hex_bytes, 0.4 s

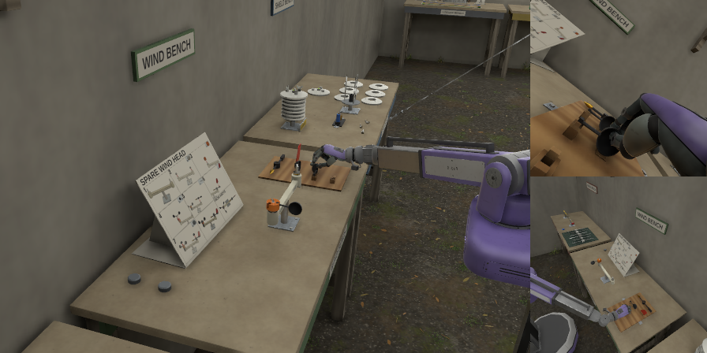R 223 891 1941, -65 73 19, -70 -68 23, 0, tips 16 42 121, 23 58 122, 7 53 123, -8 30 73, -17 30 64. Base. Camera 938, 1 44 90, 100 -2 0

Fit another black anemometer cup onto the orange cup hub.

8018447AE800800800FFF8008008008008008008008008008047EF7C78057FE7E5800800800
